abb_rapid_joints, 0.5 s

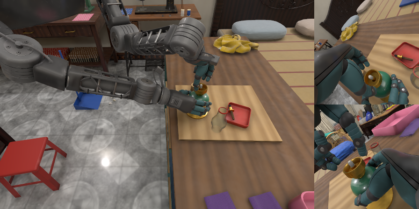R joints 62 -10 -102 43 152 12 0, 612 271 84, 5 89 -45, 100 -5 0, 81, tips 15 0 125, 21 96 126, 4 96 126, -12 95 122. L joints 42 -10 -1 71 -48 -115 85, 611 273 162, 1 1 -100, 14 -99 0, 55, tips 15 -11 125, 24 -81 125, 6 -82 125, -10 -40 66. Torso joints 373. Base. Camera 870 -176 541, -53 47 -70, 68 73 -2
T_ROB_R: MoveAbsJ [61.5,-10.0,-102.0,43.3,152.1,12.3,0.3], vmax, fine, tool0;
T_ROB_R: g_MoveTo 81.3;
T_ROB_R: Set_thumb [14.8,-0.3,124.5];
T_ROB_R: Set_index [20.6,95.9,125.9];
T_ROB_R: Set_middle [4.4,96.1,125.6];
T_ROB_R: Set_ring [-12.3,94.7,121.5];
T_ROB_L: MoveAbsJ [41.6,-9.6,-0.7,71.1,-48.1,-114.9,85.2], vmax, fine, tool0;
T_ROB_L: g_MoveTo 54.9;
T_ROB_L: Set_thumb [15.3,-11.4,124.7];
T_ROB_L: Set_index [23.5,-81.0,125.1];
T_ROB_L: Set_middle [5.9,-81.6,125.3];
T_ROB_L: Set_ring [-9.9,-40.4,65.7];
Set_torso [373.1];
Set_base [0.0,0.0,0.0];

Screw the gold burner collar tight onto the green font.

T_ROB_R: MoveAbsJ [61.7,-9.9,-102.3,43.7,152.5,12.5,0.3], vmax, fine, tool0;
T_ROB_R: g_MoveTo 77.1;
T_ROB_R: Set_thumb [14.8,-2.7,124.6];
T_ROB_R: Set_index [20.5,90.0,125.8];
T_ROB_R: Set_middle [4.4,87.8,125.6];
T_ROB_R: Set_ring [-12.2,85.1,121.5];
T_ROB_L: MoveAbsJ [40.2,-5.9,-5.2,69.6,-41.2,-114.8,89.9], vmax, fine, tool0;
T_ROB_L: g_MoveTo 53.8;
T_ROB_L: Set_thumb [15.3,-12.6,124.7];
T_ROB_L: Set_index [23.5,-81.4,125.3];
T_ROB_L: Set_middle [5.9,-81.9,125.3];
T_ROB_L: Set_ring [-9.9,-40.4,65.8];
